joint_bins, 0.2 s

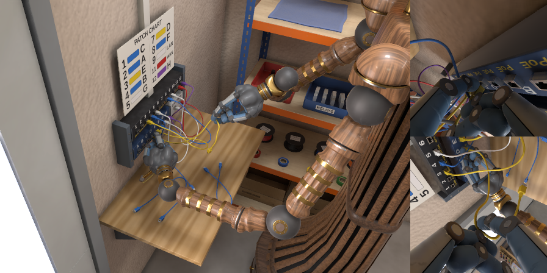R joints 8 39 -73 134 0 -102 -56, 543 192 401, 72 40 -56, -58 79 -18, 0, tips 0 21 146, 9 1 179, 0 -24 104, -11 1 179. L joints 65 32 -76 78 -56 48 -8, 797 187 211, 58 -82 2, 81 58 6, 0, tips 0 -21 148, 12 0 180, 0 24 105, -13 -1 181. Torso joints 483. Base. Camera 266 1226 1254, 22 -72 -66, -94 -34 5

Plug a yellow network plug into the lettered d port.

128 128 128 128 128 128 128 0 128 128 129 128 128 128 128 128 128 128 128 128 132 131 122 133 123 122 142 0 128 128 128 128 128 128 128 128 128 128 128 128 128 128 128 128
